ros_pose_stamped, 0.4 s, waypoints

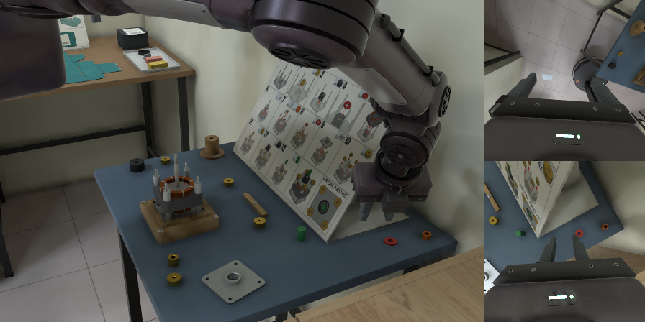R 515 -386 77, 29 35 -89, 76 -65 0, 32. L 402 423 309, 0 0 -100, 0 -100 0, 110. Base. Camera -132 -776 546, 59 67 -46, 75 -66 0
right_pose: {position: {x: 0.5150, y: -0.3864, z: 0.0768}, orientation: {x: -0.882, y: -0.409, z: -0.212, w: 0.098}}
right_gripper: {position: 0.0323}
left_pose: {position: {x: 0.4018, y: 0.4233, z: 0.3095}, orientation: {x: 1.000, y: 0.000, z: -0.001, w: 0.001}}
left_gripper: {position: 0.1100}
base: {forward: 0.0000, left: 0.0000, turn_left: 0.000}

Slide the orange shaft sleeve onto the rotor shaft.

right_pose: {position: {x: 0.5995, y: -0.4248, z: 0.0586}, orientation: {x: -0.949, y: -0.122, z: -0.287, w: 0.036}}
left_pose: {position: {x: 0.4013, y: 0.4233, z: 0.3097}, orientation: {x: 1.000, y: 0.000, z: 0.000, w: 0.001}}
base: {forward: 0.0001, left: -0.0004, turn_left: 0.000}
